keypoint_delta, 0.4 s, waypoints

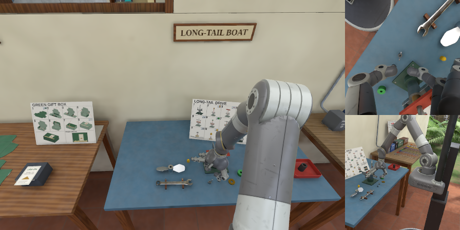R 221 820 512, -5 100 5, -65 -7 76, 22, tips 0 -24 157, 30 125 157, 0 21 160, -30 119 162. Base. Camera 927, 0 63 78, 100 0 0

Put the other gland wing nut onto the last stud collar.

R499554497497500504503500497t500500500i500500500m500500500r500506494 B500500500
